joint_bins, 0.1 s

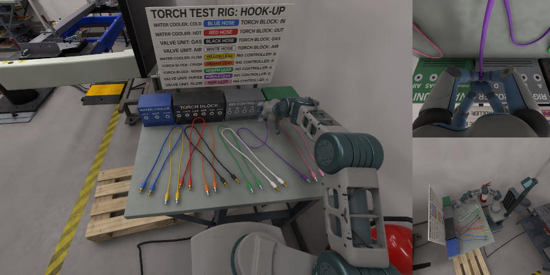R joints 113 -105 51 64 -6 22 -49, 675 -212 97, 70 0 -72, 50 71 49, 10, tips 0 -20 155, 17 0 155, 0 10 151, -9 0 151. Torso joints 579. Base. Head -6 49. Camera 19 155 688, 66 -7 -75, -10 -100 0

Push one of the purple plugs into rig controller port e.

125 131 130 126 128 128 128 0 128 130 126 125 128 125 128 125 125 131 128 125 128 128 128 128 128 128
